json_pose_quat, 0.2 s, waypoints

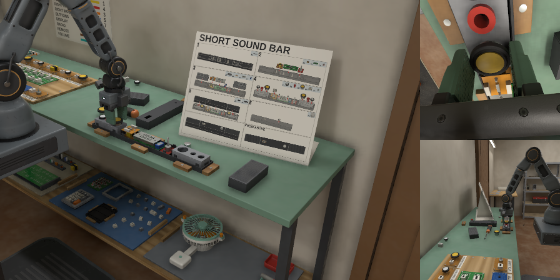R 388 -93 58, -1 0 -100, 100 2 -1, 41. Base. Camera -519 -1153 695, 72 52 -46, 60 -80 4
{"arm": {"position": [0.388, -0.093, 0.058], "rotation": [0.001, -0.700, -0.714, 0.004], "gripper": 0.041}, "base": [0.000, 0.000, 0.000]}

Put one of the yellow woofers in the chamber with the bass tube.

{"arm": {"position": [0.388, -0.093, 0.048], "rotation": [0.001, -0.700, -0.714, 0.003], "gripper": 0.032}}
